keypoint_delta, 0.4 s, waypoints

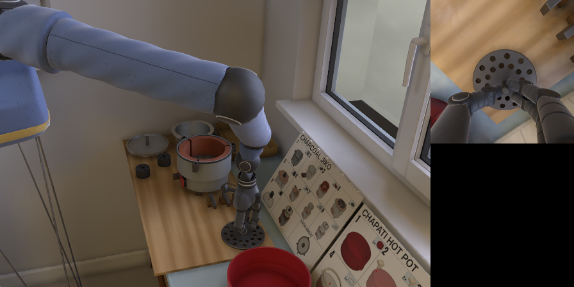R 107 1039 1248, 1 100 0, 46 0 89, 10, tips 0 -9 172, 15 17 175, -15 29 179. Camera 1847, 0 50 87, 100 -1 0

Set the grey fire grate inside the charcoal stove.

R500492501504499509495499491t500514493i500482492m500500500
